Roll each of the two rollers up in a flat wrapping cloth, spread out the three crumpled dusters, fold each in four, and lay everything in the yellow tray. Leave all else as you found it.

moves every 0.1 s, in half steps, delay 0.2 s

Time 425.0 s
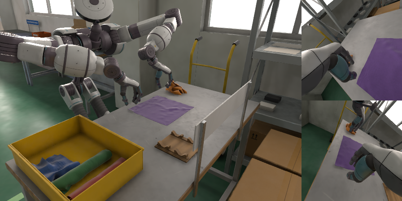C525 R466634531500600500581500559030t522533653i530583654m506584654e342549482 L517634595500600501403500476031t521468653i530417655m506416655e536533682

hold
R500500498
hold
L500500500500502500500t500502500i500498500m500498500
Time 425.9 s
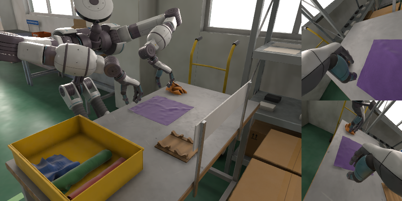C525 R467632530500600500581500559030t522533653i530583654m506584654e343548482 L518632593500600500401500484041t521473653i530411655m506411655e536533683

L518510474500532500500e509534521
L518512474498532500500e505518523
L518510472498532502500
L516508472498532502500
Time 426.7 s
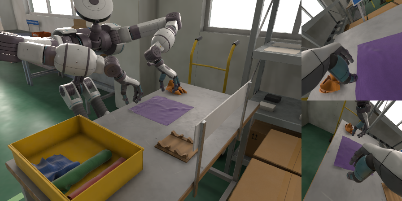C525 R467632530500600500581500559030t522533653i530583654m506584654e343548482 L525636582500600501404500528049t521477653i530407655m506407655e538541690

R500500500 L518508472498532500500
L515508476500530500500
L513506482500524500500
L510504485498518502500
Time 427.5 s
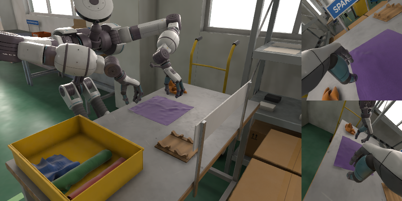C525 R467632530500600500581500559030t522533653i530583654m506584654e343548482 L531639573500600501421499562049t521477653i530407655m506407655e538543694

hold
hold
R503498505502500498500
R509492511505500497500e504494501
R516488518507500493500e506492501
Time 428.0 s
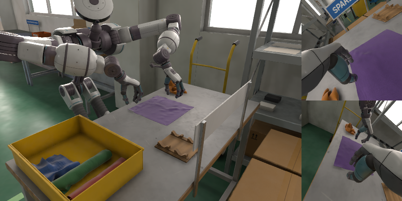C525 R467632530500600500581500559030t522533653i530583654m506584654e343548482 L531640573500600500421500562049t521477653i530407655m506407655e538544694

R524480528512500489500e506498499
R530476534514498486500e510500499
R537468537519500482500e508502499 Le500492500
R541464540521502479500e508502499
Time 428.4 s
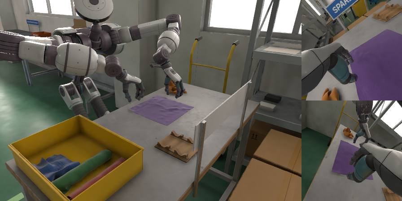C525 R471629535506600506581492559030t522533653i530583654m506584654e344548482 L531640573500600500421500562049t521477653i530407655m506407655e538544694

R547454541521504477500e510506497
R553450540522506475500e513510496
R558442536524510471500e514504498
R560442530526514471500e516506498
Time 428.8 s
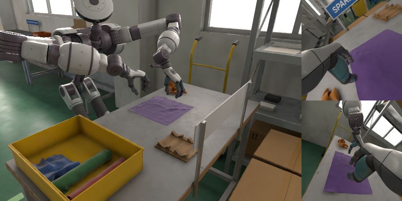C525 R481620544520596520579472555030t522533653i530583654m506584654e346547482 L530640573500600500421500562049t521477653i530407655m506407655e538543694

R563438523524518471500e515512496
R565438511524524473500e517514496
R565440499522528475500e517512496
R562448486521532479500e519514497
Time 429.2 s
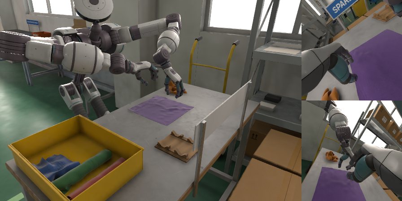C525 R493609551538587532576451542030t522533653i530583654m506584654e350548481 L531640573500600500421499562049t521477653i530407655m506407655e538543694

R560456478519536482500e521514497
R555470467516540488500e523514497
R548482458513544494500e523516497
R539498451510544501500e521514497
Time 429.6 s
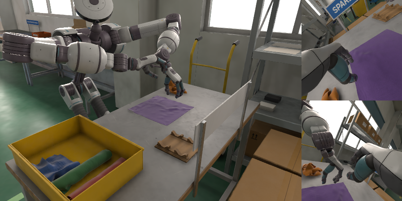C525 R508596548559574533575435513030t522533653i530583654m506584654e355549481 L531640573500600500421500562049t521477653i530407655m506407655e538543694

R527514449507544509500e519514497
R517526448504544515500e519512497
R505542452503542521500e522510499
R494550457500538526500e520506499
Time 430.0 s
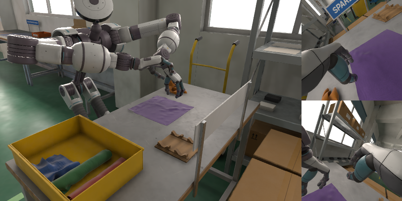C525 R516596538565574519576437485030t522533653i530583654m506584654e359551481 L531640573500600500421500562049t521477653i530407655m506407655e538543694

R483558465500534532500e522510499
R473560474499528536500e520510499
R464562481499524538500e522504501
R457562488501520538500e518506500
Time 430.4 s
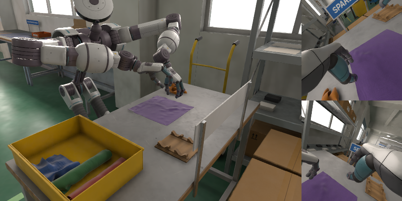C525 R514607528552585504580453464030t521533653i530583654m506584654e363553481 L531639573500600500421500562049t521477653i530407655m506407655e538543694

R454556494501518538500e518504500
R454548498501514538500e518504500
R455540502501510535500e518500502
R459532502502508531500e516500502
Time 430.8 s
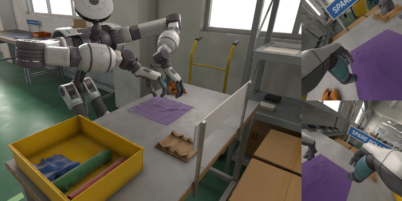C525 R504620526528596499584475452030t521533653i530583654m506584654e367555481 L531640573500600500421500562049t521477653i530407655m506407655e538543694

R464526501502508527500e514500502
R470518500503506523500e510498501
R476516501502504518500e510500501
R486508502500504512500e510498501
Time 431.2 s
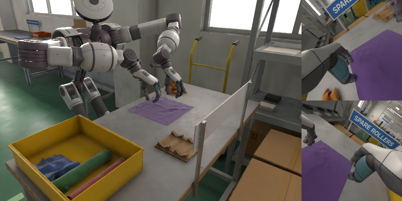C525 R495626526508600499584493447030t521533653i530583654m506584654e369556481 L531639573500600500421500562049t521477653i530407655m506407655e538542694

R492504501501502506500e504502501
hold
hold
hold
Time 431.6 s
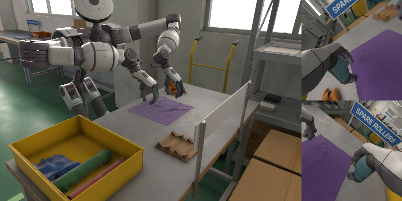C525 R492628526500600500584500445030t521533653i530583654m506584654e370556481 L531640573500600500421500562049t521477653i530407655m506407655e538543694

hold
R502508502500502500500t500498500i500502500m500502500 L500504500
R502516502t500494500i500505500m500505500 L500508500
R502526502500504500500t500491500i500509500m500508500 L500512500
R502532502500506500500t500492500m500507500 L500516500
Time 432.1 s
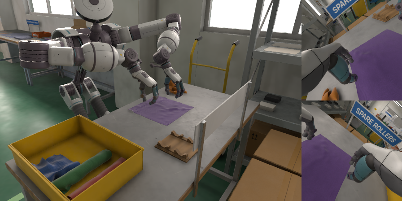C525 R492629526500600500583500445031t521533653i530584654m506584654e370556481 L530640573500600500421500562049t521477653i530407655m506407655e538543694

R503538505500506502500 L500520500
R503540505500506502500e518512500 L500522500
R503540505500508500500 L500520500
R503540505 L498518500
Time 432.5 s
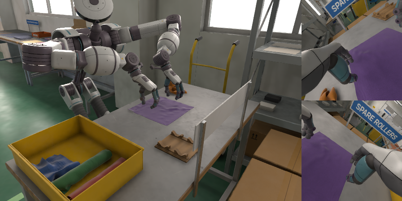C525 R492634526500600500582500442048t521524653i530592654m506592654e373560481 L530642573500600500421500562049t521477653i530407655m506407655e538545693

R502544502500504500500 L498522502
R502538500500504500500 L500520500
R500536500e512512502 L500518500
R500530500e506510501 L500516500e501506496
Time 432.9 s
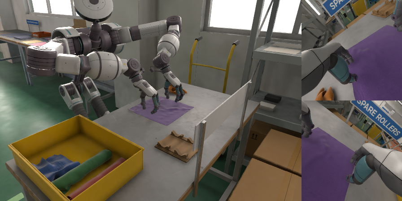C525 R493644527499600500579501439049t521523653i530593654m506593654e377564481 L530647573500600500421499562049t521477653i530407655m506407655e539547692

R500522502 L500512502
R500512500 L498506500m500499500
R500508500
L500506500
